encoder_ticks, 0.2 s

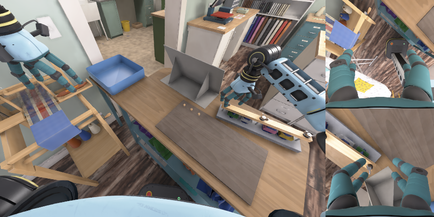R joints 72 49 -61 87 -104 104 109, 530 -285 173, 2 0 -100, -25 97 -1, 56, tips 19 -37 131, 19 36 131, -19 36 131, -19 -36 131. L joints 154 76 -121 110 115 -114 125, 362 360 363, 0 0 -100, 0 -100 0, 112, tips 19 66 131, 19 -66 131, -19 -66 131, -19 66 131. Torso joints 705. Base. Camera 128 8 579, 62 7 -78, 11 -99 0
2866,2603,1356,3042,868,3229,3288,56,19,-37,131,19,36,131,-19,36,131,-19,-36,131,3798,2913,672,3300,3354,747,3475,112,19,66,131,19,-66,131,-19,-66,131,-19,66,131,705,0,0,2048

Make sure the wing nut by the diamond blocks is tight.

2858,2627,1369,3110,895,3250,3333,59,19,-38,131,19,38,131,-19,39,131,-19,-38,131,3798,2912,672,3300,3353,748,3475,112,19,66,131,19,-66,131,-19,-66,131,-19,66,131,705,0,0,2048
